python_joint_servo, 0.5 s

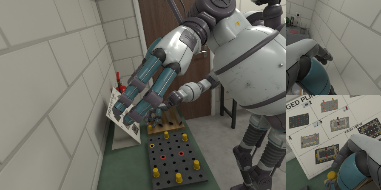R joints 21 34 -30 110 4 -44 103, 693 -128 912, 47 67 -57, 82 -58 0, 17, tips 22 32 153, 23 85 155, 8 54 93. L joints 66 51 -14 114 16 -107 104, 708 501 1462, 81 -4 -59, -9 -99 -5, 119, tips 21 14 152, 30 -130 154, 6 -130 154. Torso joints 555. Base. Camera 676 799 1596, 3 -90 -44, -98 7 -19
right.servo_j([0.363, 0.597, -0.532, 1.926, 0.063, -0.772, 1.798])
right.gripper.move(0.017)
right.move_thumb(0.022, 0.032, 0.153)
right.move_index(0.023, 0.085, 0.155)
right.move_middle(0.008, 0.054, 0.093)
left.servo_j([1.150, 0.884, -0.244, 1.992, 0.283, -1.876, 1.823])
left.gripper.move(0.119)
left.move_thumb(0.021, 0.014, 0.152)
left.move_index(0.030, -0.130, 0.154)
left.move_middle(0.006, -0.130, 0.154)
torso.move(0.555)
base.move(0.000, 0.000, 0.000)

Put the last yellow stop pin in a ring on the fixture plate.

right.servo_j([0.361, 0.579, -0.535, 1.904, 0.048, -0.759, 1.795])
right.gripper.move(0.018)
right.move_thumb(0.021, 0.031, 0.153)
right.move_middle(0.009, 0.055, 0.093)
left.servo_j([1.150, 0.884, -0.243, 1.991, 0.283, -1.875, 1.823])
left.move_thumb(0.021, 0.013, 0.152)
